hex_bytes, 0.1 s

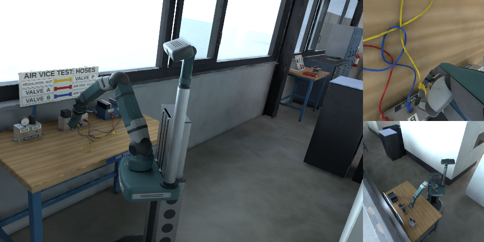R -551 800 1733, -14 57 81, -44 70 -57, 4, tips 18 33 106, 19 58 108, 6 45 63. Base. Camera 861, 5 36 93, 99 -15 0

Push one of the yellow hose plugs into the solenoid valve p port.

7ED8388447F67F97F2FFF800800800800800800800800800800800800
